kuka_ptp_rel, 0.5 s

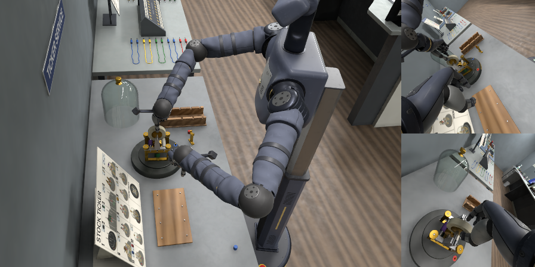R joints 75 1 -104 71 62 -105 152, 531 -37 218, 1 -1 -100, 21 -98 1, 17, tips 15 24 125, 15 69 125, 7 43 72, -10 41 64, -22 40 57. L joints 52 71 -77 118 91 -44 -41, 394 215 242, 0 0 -100, -23 97 0, 15, tips 15 -25 124, 15 -68 126, 6 -43 74, -10 -40 66, -21 -39 60. Torso joints 920. Base. Camera 346 1100 1311, -1 -72 -70, -99 -7 8

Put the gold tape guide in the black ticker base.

R: PTP_REL {A1 8.13, A2 7.82, A3 1.58, A4 14.22, A5 6.41, A6 -5.13, A7 3.03}
R: GRIP(24.3)
R: SET_thumb({thumb_x -0.1, thumb_y -2.6, thumb_z 0.0})
R: SET_index({index_x 0.1, index_y 2.7, index_z 0.0})
R: SET_ring({ring_x 0.0, ring_y -1.0, ring_z 1.9})
R: SET_little({little_x 0.8, little_y -0.1, little_z 1.3})
L: PTP_REL {A1 0.09, A2 0.06, A3 0.06, A4 0.03, A5 0.14, A6 -0.11, A7 -0.03}
L: GRIP(15.0)
SET_torso({t1 -1.1})
